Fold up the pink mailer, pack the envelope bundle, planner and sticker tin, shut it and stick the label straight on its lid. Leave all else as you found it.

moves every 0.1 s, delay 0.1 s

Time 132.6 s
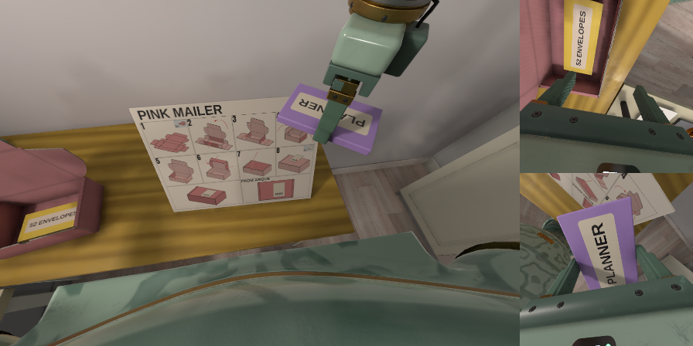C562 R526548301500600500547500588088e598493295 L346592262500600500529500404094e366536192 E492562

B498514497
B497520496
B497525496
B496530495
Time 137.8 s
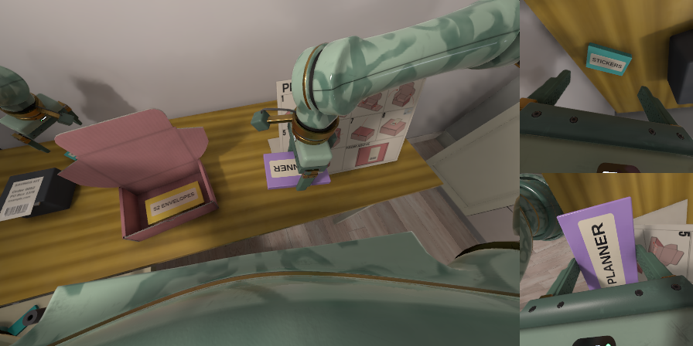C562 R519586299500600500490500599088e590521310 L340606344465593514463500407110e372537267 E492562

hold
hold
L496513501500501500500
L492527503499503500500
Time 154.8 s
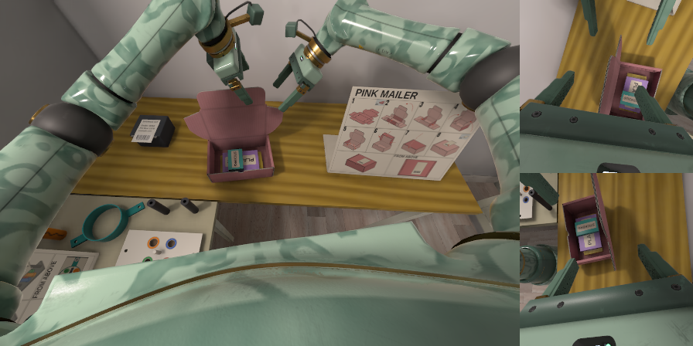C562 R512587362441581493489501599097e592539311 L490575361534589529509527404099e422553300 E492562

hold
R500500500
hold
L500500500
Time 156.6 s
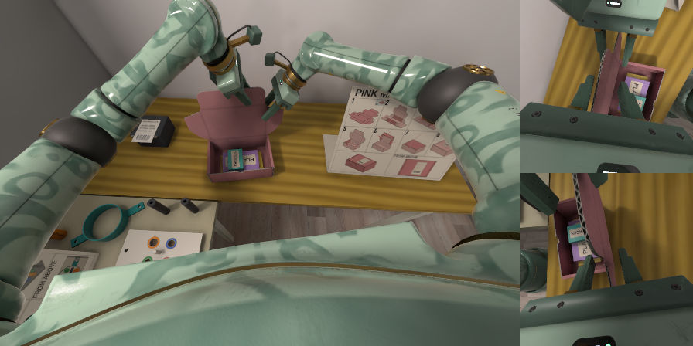C562 R501603362442581492488501599039e582548314 L489582360534589530512527405040e420558298 E492562

hold
R500500499500500500460 L500499498
L501499497
L501499495
L500499495
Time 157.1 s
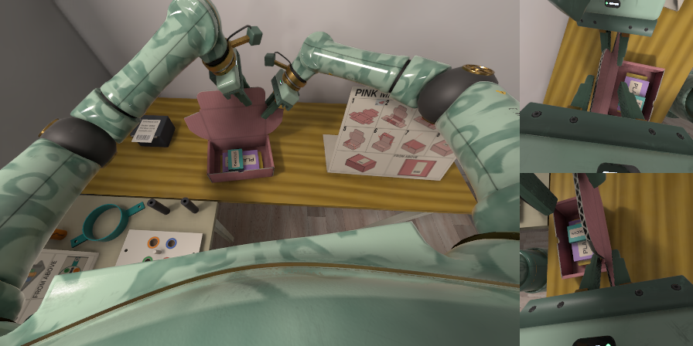C562 R501603361442581492488501599002e582548314 L490582359534589530512527405040e420558297 E492562

L501499490
L502500483
L504504478
R500499500 L504508477
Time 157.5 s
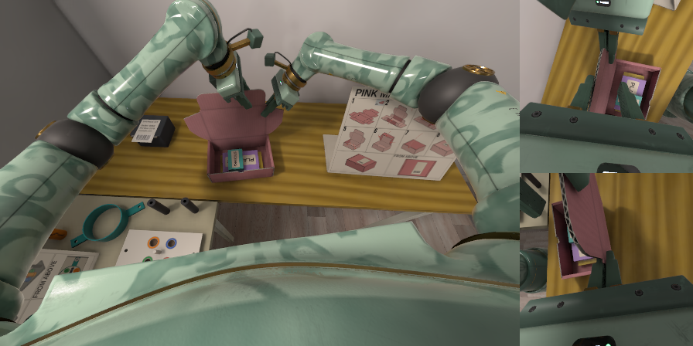C562 R501603361442581492488501599002e583548314 L490583354534589530512528405040e417560296 E492562

L504513478e494515492
L503519480
L503523484
L502525489
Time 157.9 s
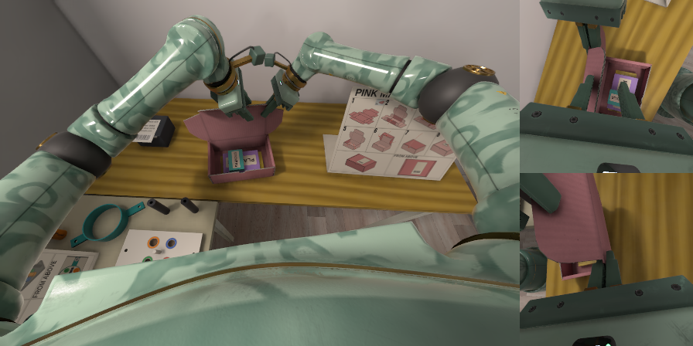C562 R501603361441581492487500599002e583548314 L491588346534589531512529405040e415565293 E492562

L501526494
L501526498
L500526503
L499524508
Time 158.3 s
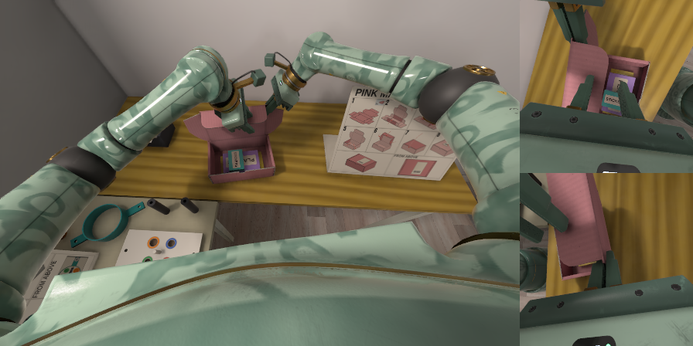C562 R501603361441581492487500599002e583548314 L491597345534589531512529405040e415571290 E492562

L500515505
L501497496
L501484491
L501475494
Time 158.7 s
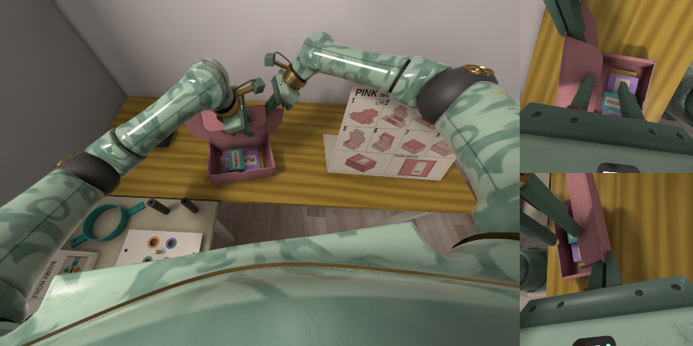C562 R501603361442581492488501599002e582548314 L491599345534589530512528405040e415571290 E492562

L500477498
L500487500
hold
hold
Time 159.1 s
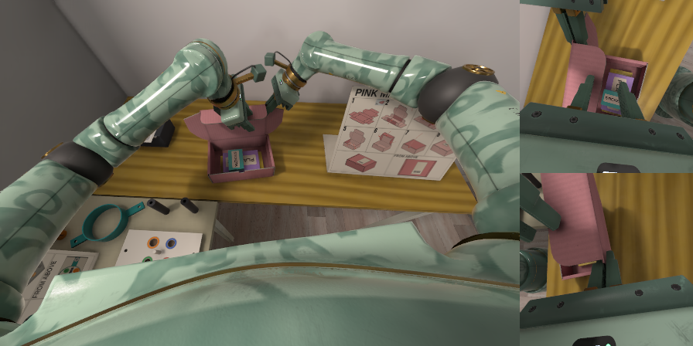C562 R501603361442581492488501599002e582548314 L491592344534589530512527405040e414567292 E492562

R500499499500500500538 L488485500498500499500
R501499499500500499500 L474472500495499497500
R507502500500500497500 L463474502494499497500e475485496
R513504501501500496500 L457486504493500497500e475492492
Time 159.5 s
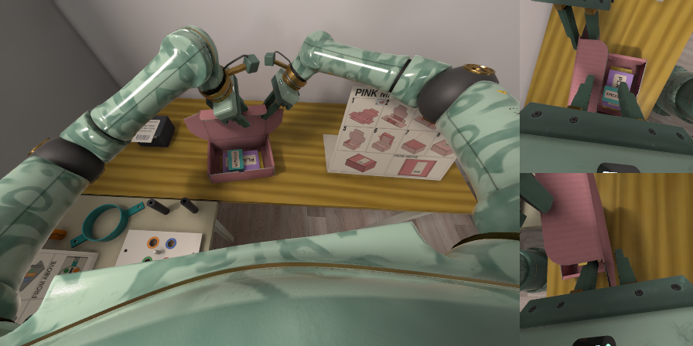C562 R501603361442581492488501599040e583547314 L484585345536589526513523404040e408562292 E492562

R517505503501500495500 L452495507493500497500
R517506502501499494500 L447500508493500497500
R516506502501499494500 L444503508492500497500
R516505501501500495500e504494500 L444504508492500496500
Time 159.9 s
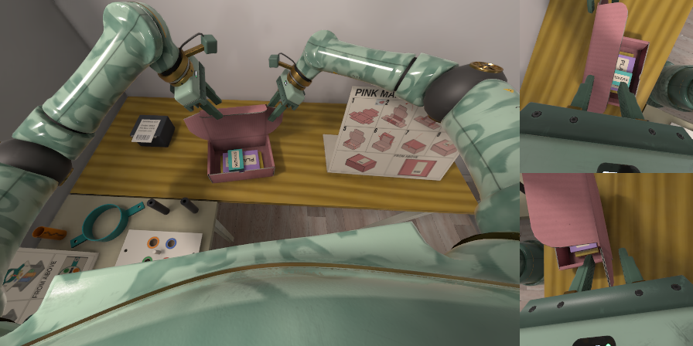C562 R508605362449585493487501599040e585547313 L464583348540590517514513402040e397560286 E492562

R517505502500500495500 L445503509493500497500
R516505502500500495500 L447503509493499497500
R510503501 L453505508494499498500
L461507507496500498500
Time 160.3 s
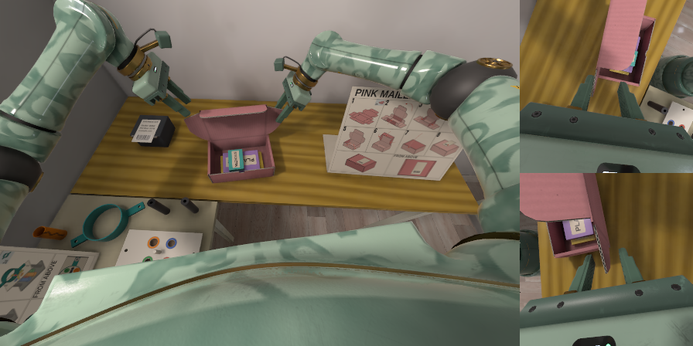C562 R514607363455589493487501599040e586545313 L441585352545589508515501401040e390557283 E492562

L475513505
R500500499 L489520504
L505531503
L515538503
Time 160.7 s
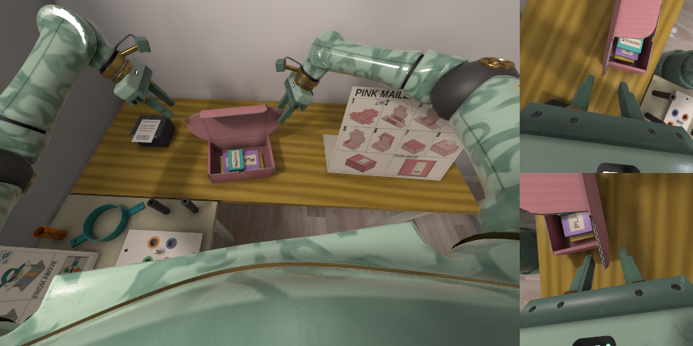C562 R515607363455589493487501599040e586545313 L433592354546589505514498401040e391560283 E492562

L518538502e516523500
L516531501
L510517500
L504505500
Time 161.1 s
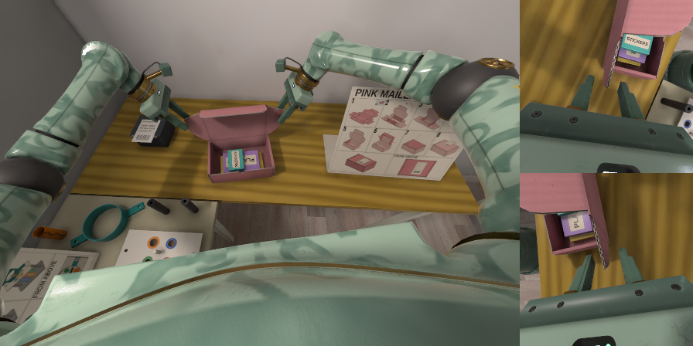C562 R515608363455589493487501599040e586545313 L439607355546589505514498401040e397567282 E492562

L501500500
hold
hold
Le494492501
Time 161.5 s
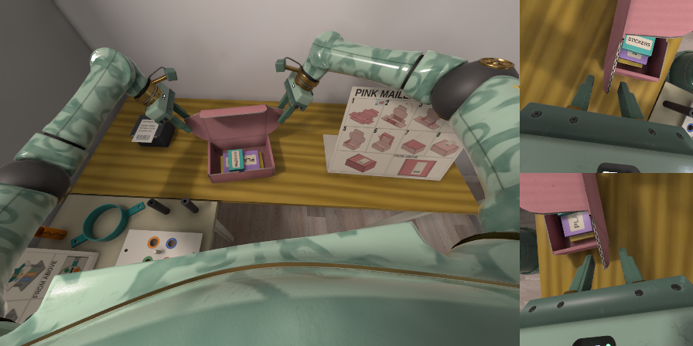C562 R515608363455589493487501599040e586545313 L440607355546589505514499401040e397568282 E492562

Le488484501
Le487479502
Le488479502
Le490478502
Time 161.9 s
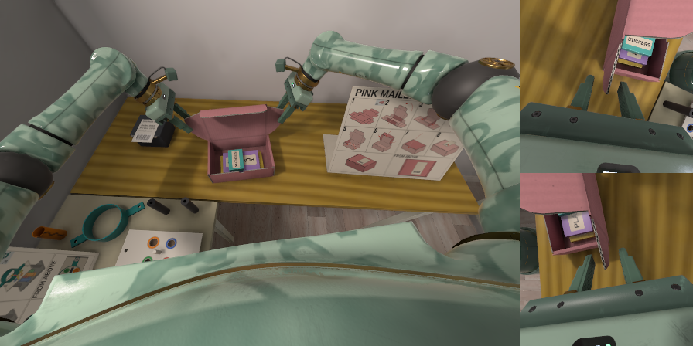C562 R515607363455589493487501599040e586545313 L440607355546589505514499401040e392560283 E492562

Le491478503
Le493478503
L499500499e495483502
hold
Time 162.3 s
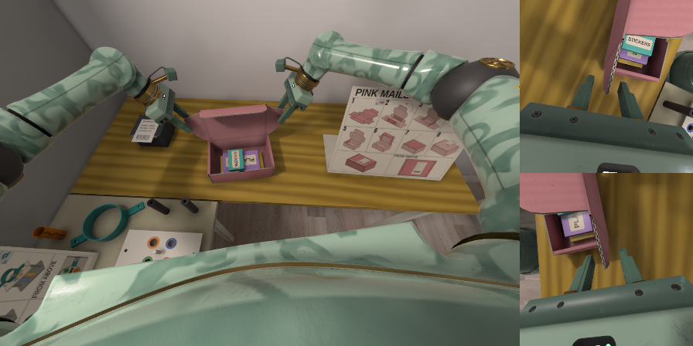C562 R515607363455589493487501599040e586545313 L440607355546589505514499401040e389552284 E492562

hold
hold
R500499499500500499460 L500499499500499500460
hold
hold
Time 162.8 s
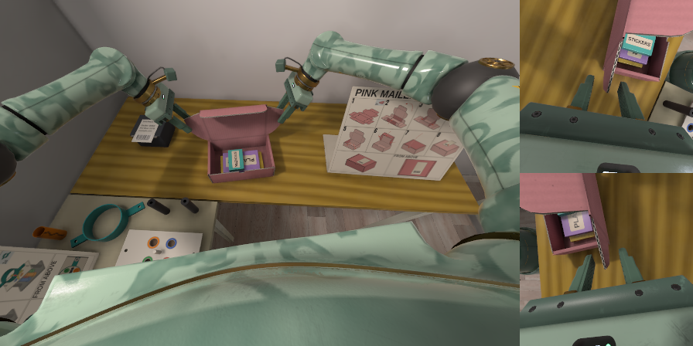C562 R515607363455589493487502599016e586545313 L440607355546589506515499401019e389551284 E492562

hold
R500500499501501500500 L501500499500499500500
R500500496502508500500 L502500497500492501500
R499500492502515500500 L504500494501485501500
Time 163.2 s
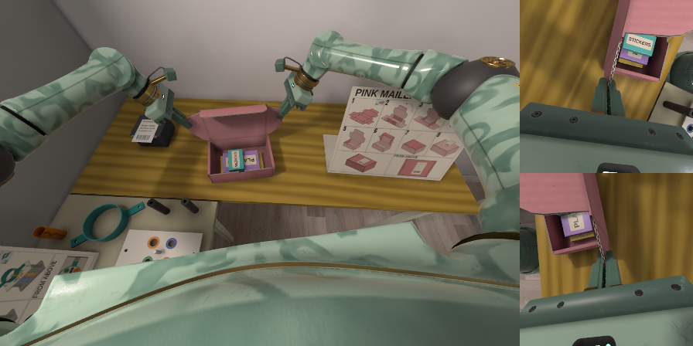C562 R515607363455589494489501599002e588545313 L440607355545589507517499401002e388551283 E492562

R499500490502519500500 L505500492501481501500
R498500490502519501500 L506500491501481501500
R497500491502519501500 L506500491500481501500
R497501491502519501500 L506500491500480501500
